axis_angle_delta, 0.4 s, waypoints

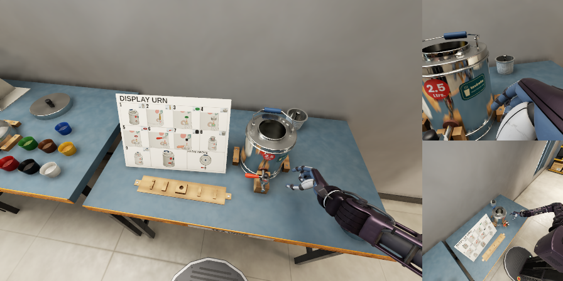R 443 -209 130, 30 65 -70, 92 -40 2, 34, tips 12 7 104, 13 71 105, 5 36 62, -8 33 56, -18 33 50. Base. Camera 122 11 677, 62 10 -78, 15 -99 0

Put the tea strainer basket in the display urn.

position: 0.1 -0.1 -0.1; rotation: 0.67 0.64 0.38 0.2; gripper: 3.4; thumb: 0.0 0.0 0.0; index: 0.0 0.0 0.0; middle: 0.0 0.0 0.0; little: 0.1 -0.1 0.0
base: 8.2 -6.4 -0.1
